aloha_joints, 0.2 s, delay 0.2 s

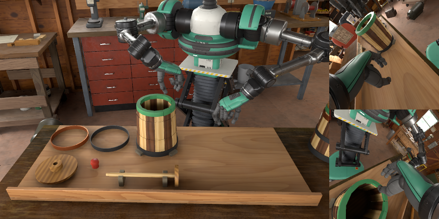R joints 96 16 -85 62 130 -97 -93, 474 5 1014, -7 7 -100, -79 60 10, 32, tips 15 23 125, 23 71 126, 6 71 126, -10 40 66, -22 39 60. L joints 72 79 -78 118 101 -49 -35, 419 219 895, 0 0 -100, -42 91 0, 40, tips 15 -19 125, 23 -74 125, 7 -74 125, -10 -40 66, -21 -38 59. Torso joints 255. Base. Camera 1251 368 1440, -76 -39 -52, -45 90 -1
[1.254, 1.385, -1.366, 2.066, 1.757, -0.851, -0.611, 0.42, 0.015, -0.019, 0.125, 0.023, -0.074, 0.125, 0.007, -0.074, 0.125, -0.010, -0.040, 0.066, -0.021, -0.038, 0.059, 1.676, 0.283, -1.478, 1.089, 2.269, -1.698, -1.616, 0.34, 0.015, 0.023, 0.125, 0.023, 0.071, 0.126, 0.006, 0.071, 0.126, -0.010, 0.040, 0.066, -0.022, 0.039, 0.060, 0.255, 0.000, 0.000, 0.000]

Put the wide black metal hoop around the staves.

[1.256, 1.380, -1.366, 2.068, 1.748, -0.853, -0.599, 0.43, 0.015, -0.019, 0.125, 0.023, -0.074, 0.125, 0.007, -0.074, 0.125, -0.010, -0.040, 0.066, -0.021, -0.039, 0.059, 1.674, 0.290, -1.477, 1.092, 2.270, -1.699, -1.619, 0.34, 0.015, 0.023, 0.125, 0.023, 0.071, 0.126, 0.006, 0.071, 0.125, -0.009, 0.040, 0.066, -0.021, 0.039, 0.060, 0.255, 0.000, -0.005, 0.009]
